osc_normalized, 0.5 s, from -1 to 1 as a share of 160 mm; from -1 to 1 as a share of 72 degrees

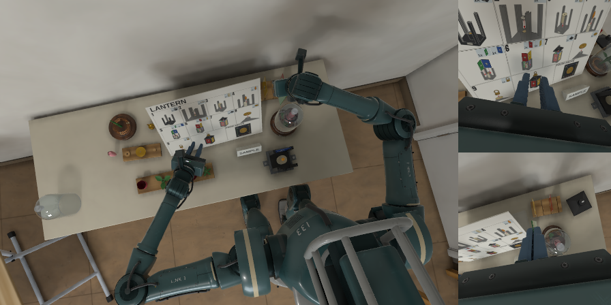R 561 6 1093, 39 1 -92, 2 -100 -1, 1. L 428 334 948, 69 -33 -64, -41 -91 2, 19. Base. Camera 278 237 1922, 11 -2 -99, -17 -99 0

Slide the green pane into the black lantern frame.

[-0.594, 0.159, 0.231, 0.001, 0.002, 0.008, 1.00, 0.000, 0.000, 0.000, 0.000, 0.000, 0.000, 0.65, 0.000, 0.000, 0.000]
